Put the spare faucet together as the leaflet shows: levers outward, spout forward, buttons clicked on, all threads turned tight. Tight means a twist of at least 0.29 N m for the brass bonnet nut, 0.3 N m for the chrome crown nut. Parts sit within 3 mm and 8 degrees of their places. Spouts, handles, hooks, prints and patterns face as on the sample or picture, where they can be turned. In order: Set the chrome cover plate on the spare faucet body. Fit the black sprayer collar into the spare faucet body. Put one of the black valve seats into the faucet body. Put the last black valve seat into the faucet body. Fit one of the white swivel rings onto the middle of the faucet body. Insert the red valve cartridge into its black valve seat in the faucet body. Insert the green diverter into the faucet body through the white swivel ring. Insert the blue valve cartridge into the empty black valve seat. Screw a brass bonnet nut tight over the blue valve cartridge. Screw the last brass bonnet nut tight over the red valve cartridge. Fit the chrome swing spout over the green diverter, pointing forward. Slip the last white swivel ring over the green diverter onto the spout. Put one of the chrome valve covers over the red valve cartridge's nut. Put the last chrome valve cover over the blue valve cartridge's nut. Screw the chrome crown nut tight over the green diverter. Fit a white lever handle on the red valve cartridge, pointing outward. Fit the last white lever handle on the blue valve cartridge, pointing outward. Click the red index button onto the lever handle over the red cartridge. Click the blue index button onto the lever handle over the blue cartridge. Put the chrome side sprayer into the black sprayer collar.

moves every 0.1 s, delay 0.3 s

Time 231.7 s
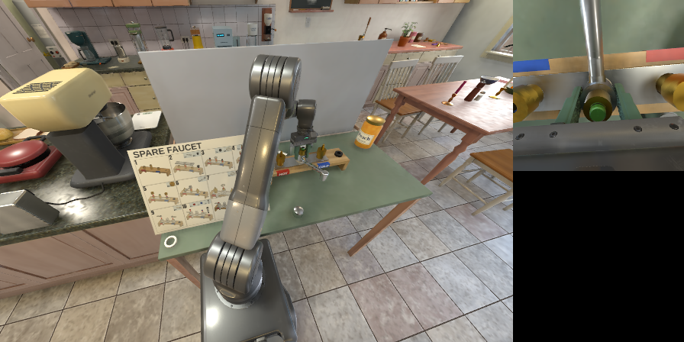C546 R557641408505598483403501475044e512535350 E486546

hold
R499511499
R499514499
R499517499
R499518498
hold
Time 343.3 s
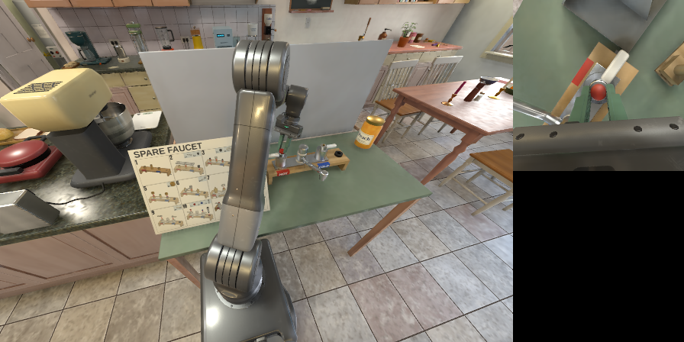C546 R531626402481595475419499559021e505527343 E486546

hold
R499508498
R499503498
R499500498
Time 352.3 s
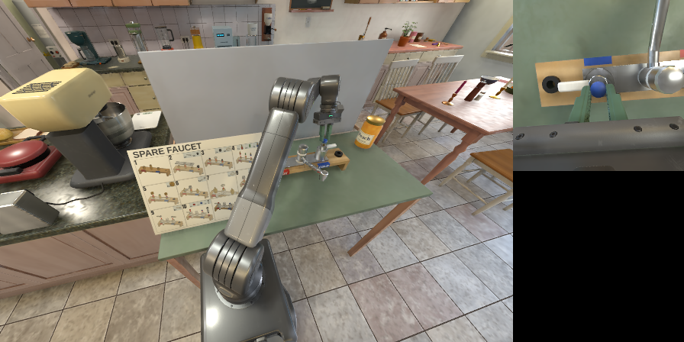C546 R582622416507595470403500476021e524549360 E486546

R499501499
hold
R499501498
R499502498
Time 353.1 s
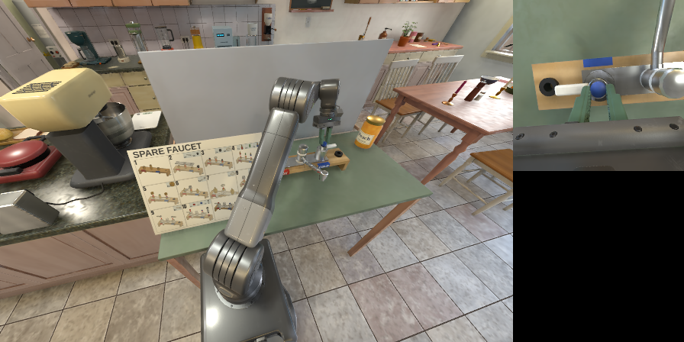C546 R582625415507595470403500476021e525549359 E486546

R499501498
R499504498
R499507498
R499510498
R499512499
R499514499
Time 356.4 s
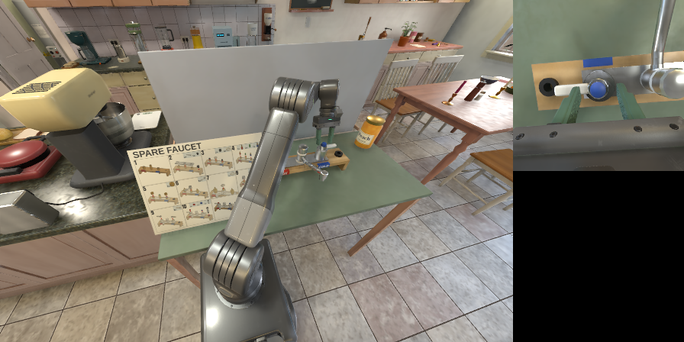C546 R582624415508595470403500476050e524549359 E486546

R448493506504501501500
R448498506505501501500
R449500505505500501500
R449501505505500502500
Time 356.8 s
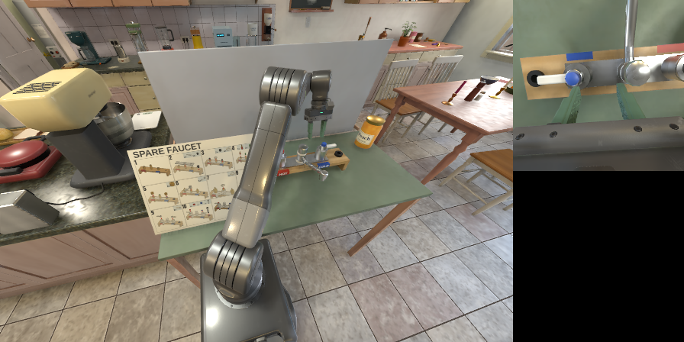C546 R568617417506596474403500476050e518542356 E486546

R448502506506500502500
R448502506506500502500
R448501506506500502500
R449502506506500502500
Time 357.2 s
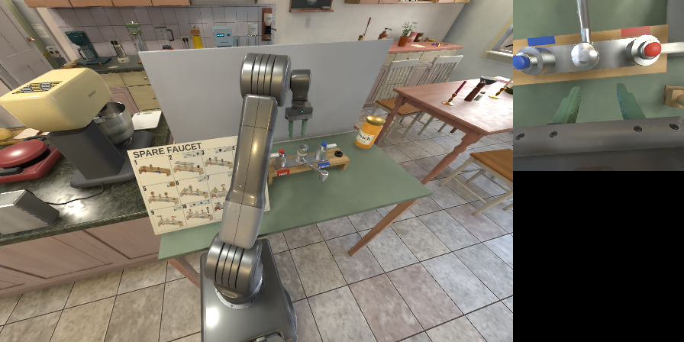C546 R546618420505598481403500477050e507534351 E486546

R448502505506500501500
R448502505506500501500
R448503506505500502500
R450504506505500502500
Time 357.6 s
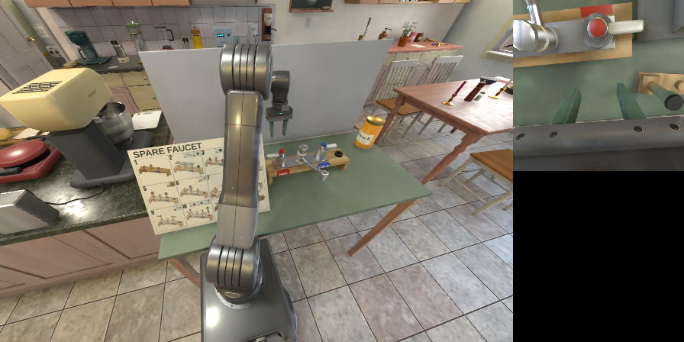C546 R524619423502599489403500477050e497529347 E486546

R452506505504500501500
R456507504504500501500
R466509503
R478509502502500501500
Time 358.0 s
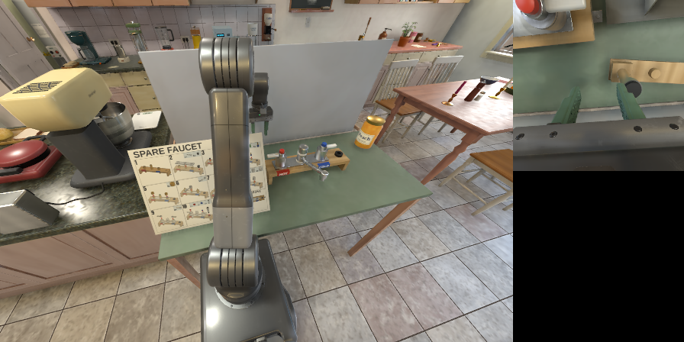C546 R503621426501600497403500477050e488526343 E486546

R489507500
R496503499
hold
R500500499
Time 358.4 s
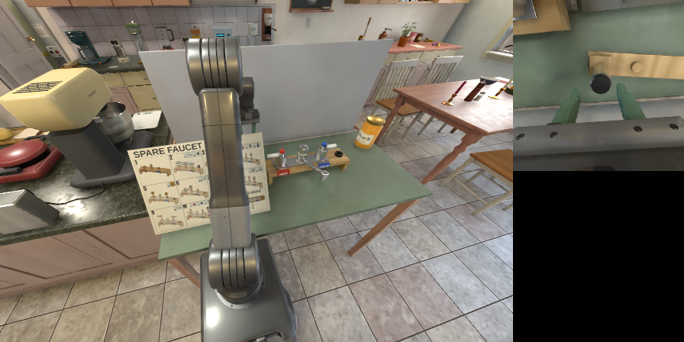C546 R491624427500600500403500477050e482526343 E486546

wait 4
R501499499
hold
hold
hold
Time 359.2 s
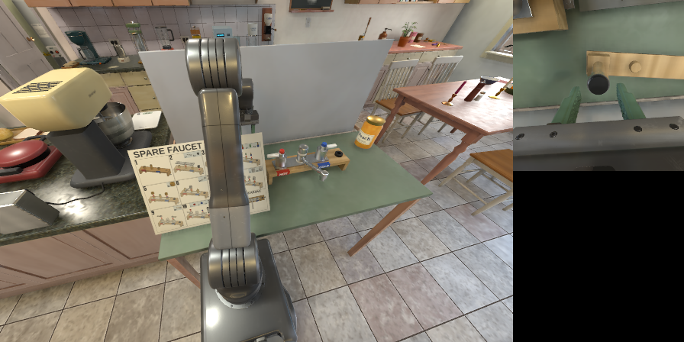C546 R490625427500600500403500477050e482527344 E486546

R500505500
R499511500
R499516500
R499517500500499500500
R500516500
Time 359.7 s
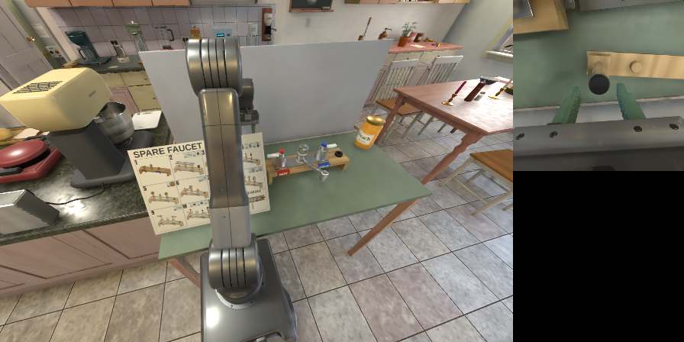C546 R490626428500600500403500477050e482527344 E486546

R500514499
R500509498
R500505499
R500502499
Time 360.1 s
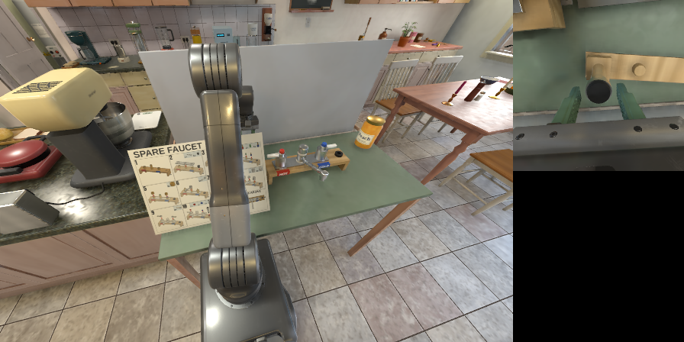C546 R490633428500600500403500476050e482529347 E486546

R500501499
hold
hold
R500499499500500500460
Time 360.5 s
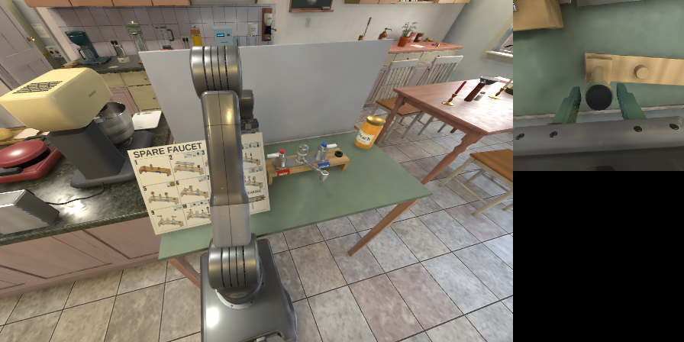C546 R490636428500600500403500476050e481530349 E486546

R500499499500500500460
R499499499500500500460
hold
R500499499500500500490
R500499499500500500490
R500494499500500500490
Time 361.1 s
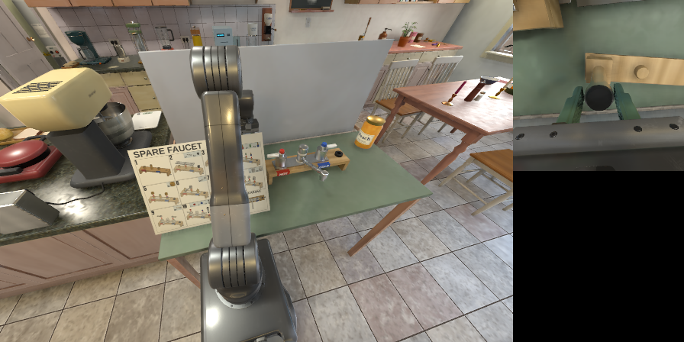C546 R490637428500600500403500476037e481530349 E486546

R500485499
R503471500
R509458502
R522459507
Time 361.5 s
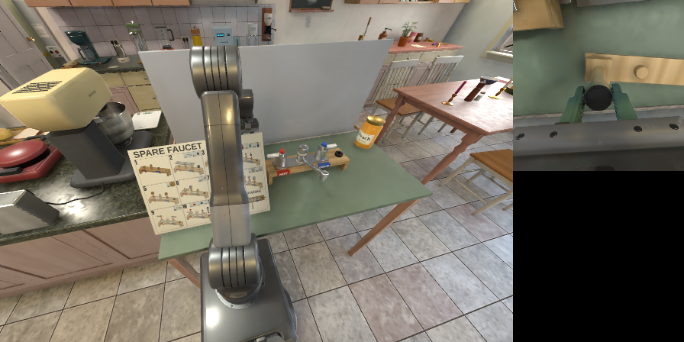C546 R490636428500600500403500476037e481530348 E486546

R537472513
R548484518
R552490519
R552492518
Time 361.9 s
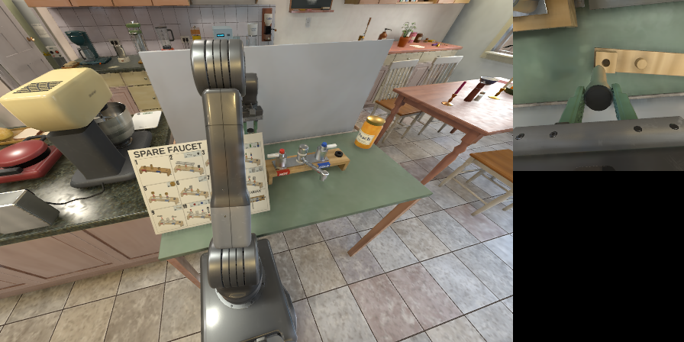C546 R496620431500600500403500476037e484527345 E486546

R552494518
R553494517
R553495514
R554495509
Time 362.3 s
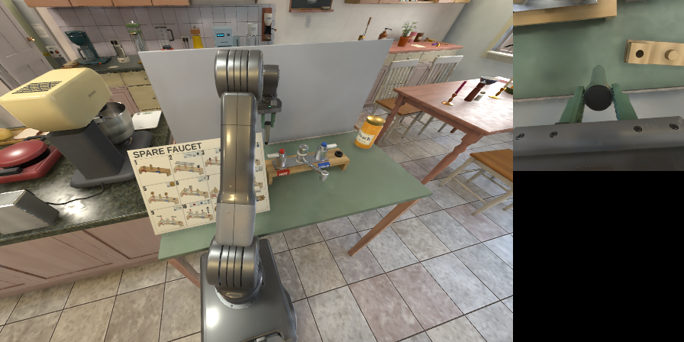C546 R518616439500600500403499476037e493532351 E486546

R554494504
R555494499
R554494495
R554495490
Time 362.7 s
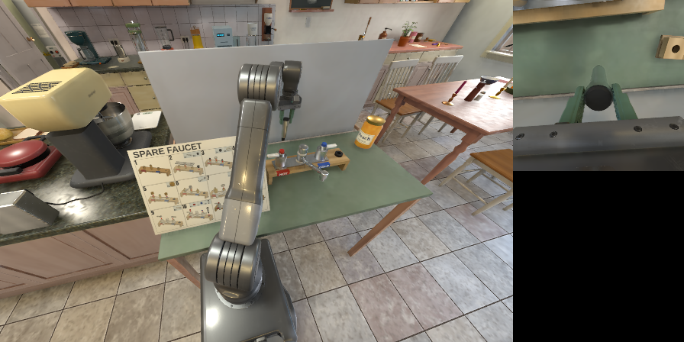C546 R541614444500600500403499476037e504541359 E486546

R552494485
R551494480
R550494476
R549495474
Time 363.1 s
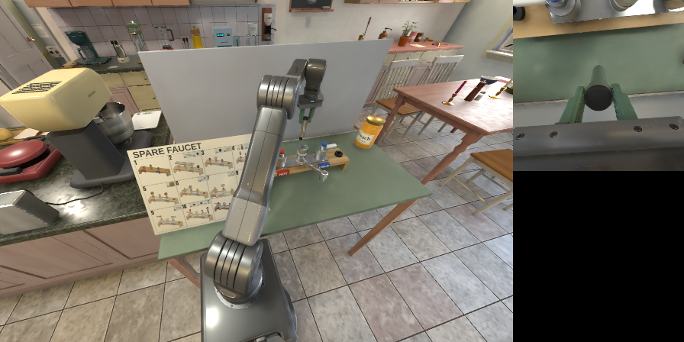C546 R565613442500600500403499476037e516548362 E486546

R548496473
R547497473
R546499473
R540501477
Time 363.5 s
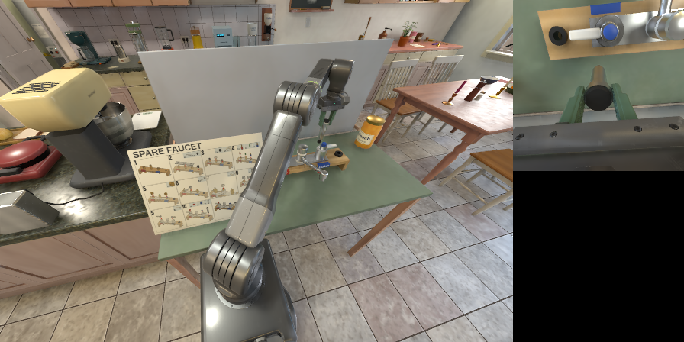C546 R587611433500600500403500476037e528551360 E486546

R531504482
R519505488
R508504494
R501502497
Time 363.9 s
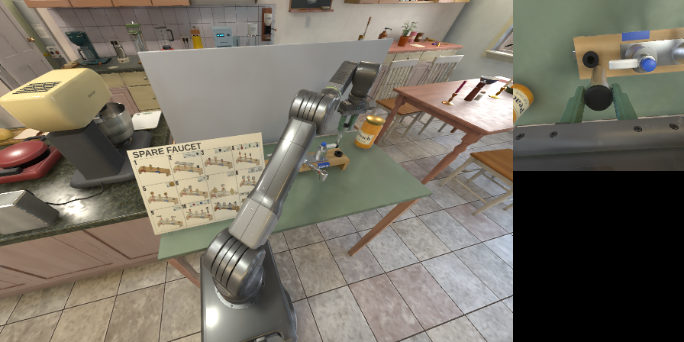C546 R605611423499600500403499476037e538556358 E486546

hold
hold
hold
hold
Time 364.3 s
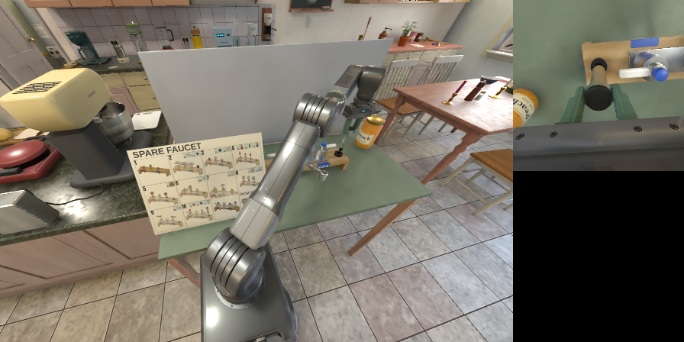C546 R609614421500600500403500476037e542558357 E486546

hold
hold
R498498498
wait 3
R499505499500501499500
R498511500
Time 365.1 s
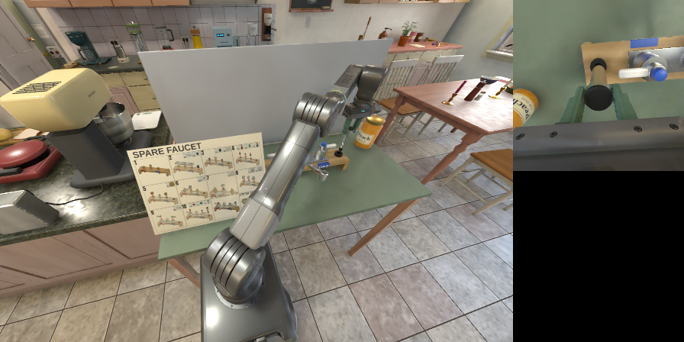C546 R609613421500600500403500476037e541558357 E486546

R498511500500500499500
R499507499
R499503498
R499501498
hold
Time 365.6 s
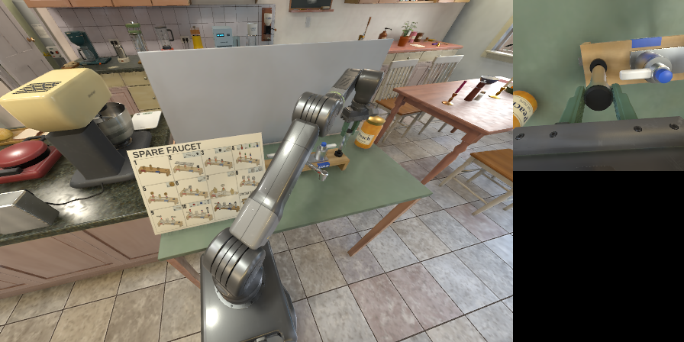C546 R609617421501600500403501476037e541557357 E486546

R500500499
R500500499
R499501498
hold
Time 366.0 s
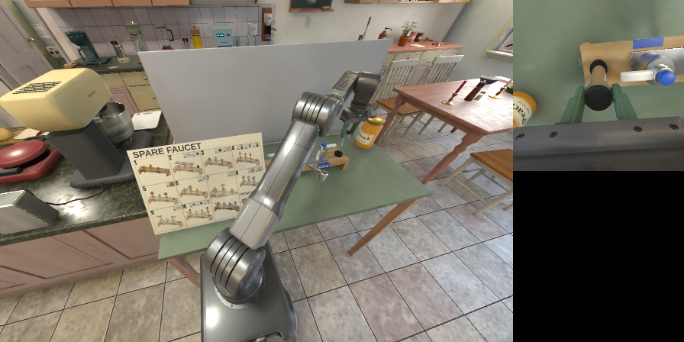C546 R609619421501600500403501476037e541557357 E486546

hold
R499498499
hold
R499499499
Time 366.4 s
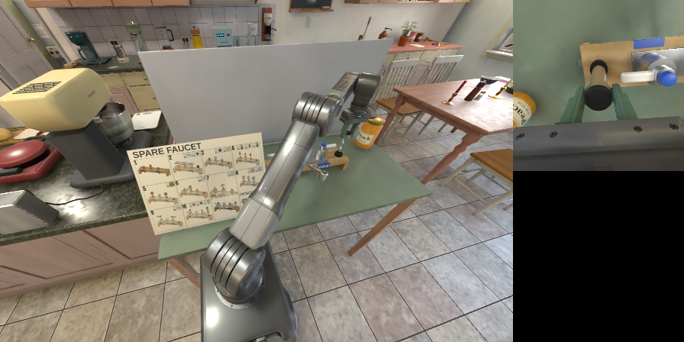C546 R609620421501600500403501476037e541557357 E486546

R499503498
R500507497
R500508497
R499507497
R499505498
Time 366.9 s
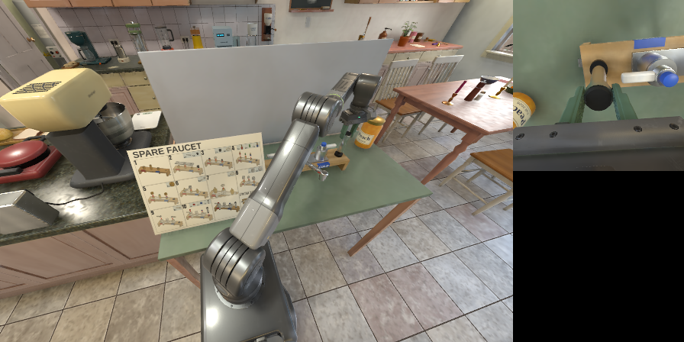C546 R609621421501600500403501476037e541557357 E486546

R499502499
hold
hold
R499500498501500500511
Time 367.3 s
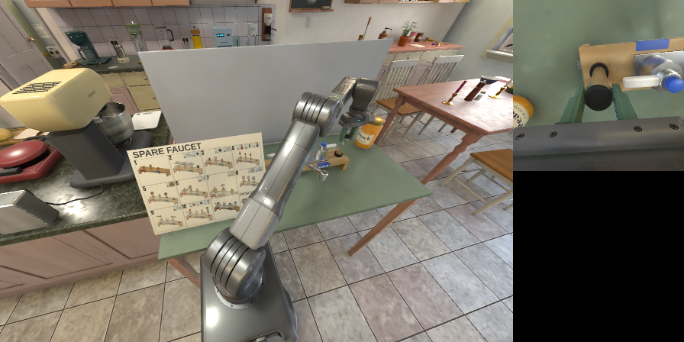C546 R609624421501600500403501476037e541557357 E486546

hold
hold
R499500499
hold
hold
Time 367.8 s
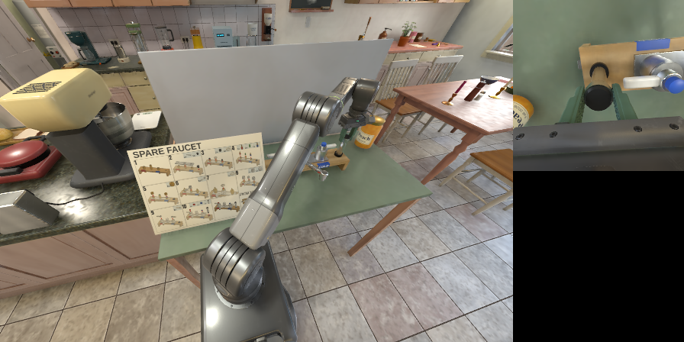C546 R609624421501600500403501476037e541557357 E486546

R499496498
R499486498
R497474498500500501500
R490463494
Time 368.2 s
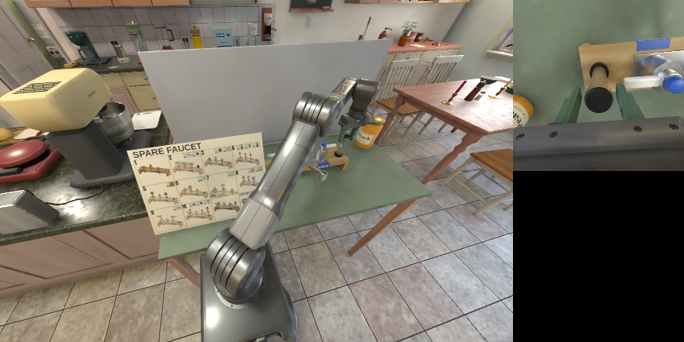C546 R609624421501600500403501476048e541557357 E486546

R481458489
R471458485
R465462482
R462466480
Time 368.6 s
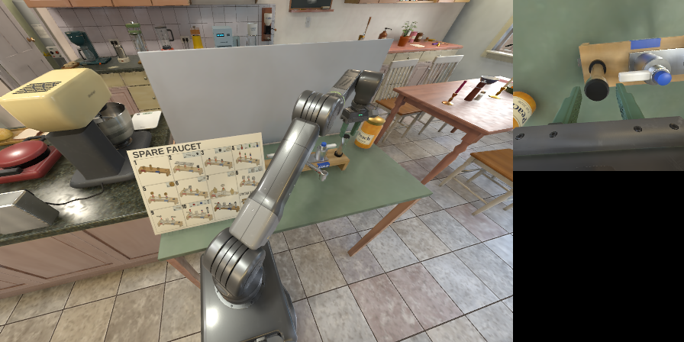C546 R608617420500600500403500476048e540555355 E486546

R461468479
R461470479
R462474481
R468482483
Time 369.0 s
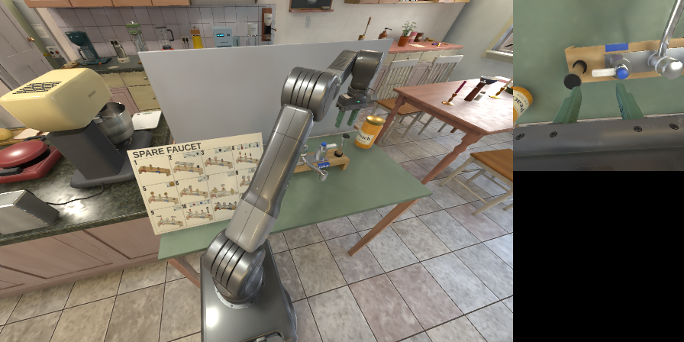C546 R596601414500600500403500476048e529538346 E486546

R476490487
R486497492
R494501497
R498502499
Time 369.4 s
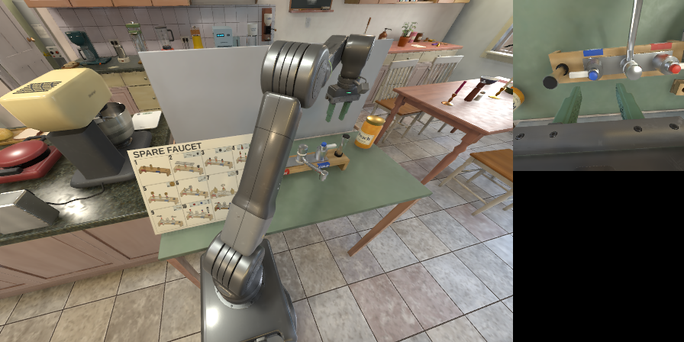C546 R579588406501600501403501476048e518526335 E486546

hold
hold
hold
hold
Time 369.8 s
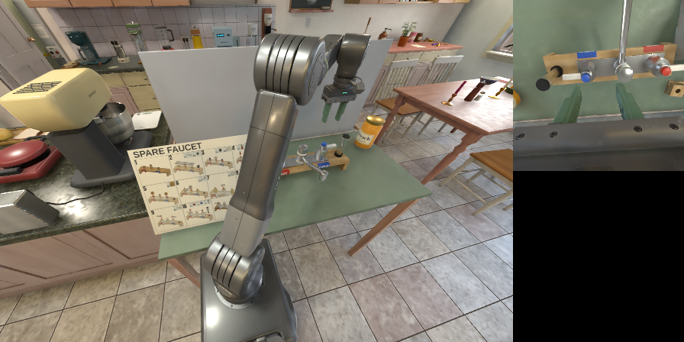C546 R575588404500600500403500476048e516524332 E486546

hold
hold
hold
hold
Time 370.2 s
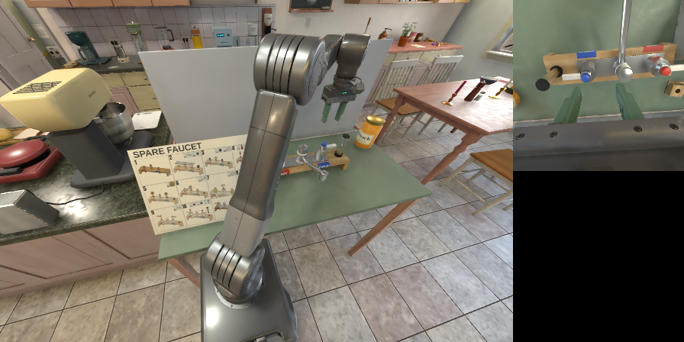C546 R575588404500600500403500476048e516524332 E486546

hold
hold
hold
hold
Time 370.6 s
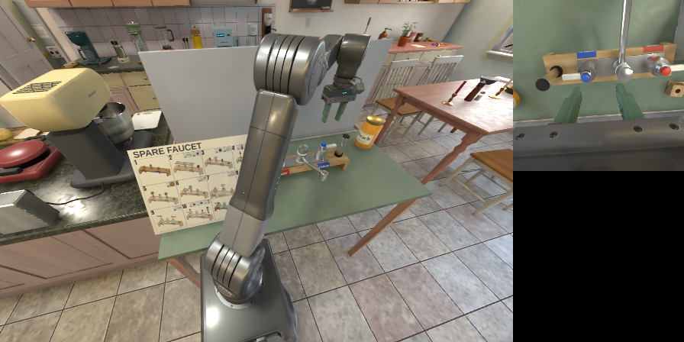C546 R575588404500600500403500476048e516524332 E486546

done
